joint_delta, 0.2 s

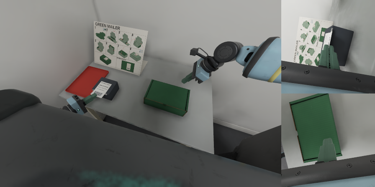R joints 118 32 -110 84 115 -55 -41, 566 -104 163, 5 42 -91, 99 -10 0, 0. L joints 57 87 -99 118 -96 -47 69, 388 364 81, 90 -42 -14, -14 1 -99, 0. Torso joints 458. Base. Head 16 55. Camera 153 20 563, 55 16 -82, 28 -96 0

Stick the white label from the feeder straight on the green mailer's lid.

R499500500498501499498501 L494544503548499503493499 B500500500
